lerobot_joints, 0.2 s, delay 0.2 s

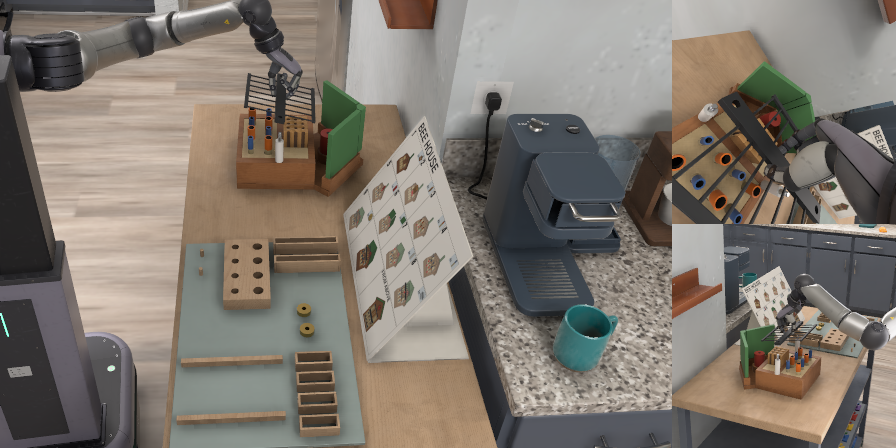R joints 72 27 -104 97 106 -87 -23, 170 -619 1018, -11 23 -97, -16 -96 -21, 9, tips 14 25 104, 14 55 105, 5 38 52, -8 36 47. Torso joints 799. Base. Camera -1289 -403 1897, 74 -19 -65, -19 -98 6
{"j1.pos": 72.1, "j2.pos": 26.8, "j3.pos": -103.6, "j4.pos": 97.4, "j5.pos": 106.4, "j6.pos": -87.2, "j7.pos": -23.2, "grip.pos": 11, "thumb_x.pos": 13.8, "thumb_y.pos": 24.9, "thumb_z.pos": 104.3, "index_x.pos": 13.6, "index_y.pos": 54.6, "index_z.pos": 105.0, "middle_x.pos": 5.3, "middle_y.pos": 37.9, "middle_z.pos": 52.2, "ring_x.pos": -8.4, "ring_y.pos": 36.3, "ring_z.pos": 46.5, "t1.pos": 798.7, "forward.pos": 0.0, "left.pos": 0.0, "turn_left.pos": 0.0}

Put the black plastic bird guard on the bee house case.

{"j1.pos": 70.0, "j2.pos": 25.4, "j3.pos": -100.2, "j4.pos": 95.2, "j5.pos": 108.1, "j6.pos": -84.5, "j7.pos": -20.0, "grip.pos": 0, "thumb_x.pos": 14.9, "thumb_y.pos": 36.0, "thumb_z.pos": 101.2, "index_x.pos": 14.9, "index_y.pos": 43.4, "index_z.pos": 101.8, "middle_x.pos": 5.3, "middle_y.pos": 37.9, "middle_z.pos": 52.1, "ring_x.pos": -8.4, "ring_y.pos": 36.3, "ring_z.pos": 46.4, "t1.pos": 799.4, "forward.pos": -0.2, "left.pos": -0.2, "turn_left.pos": 0.0}
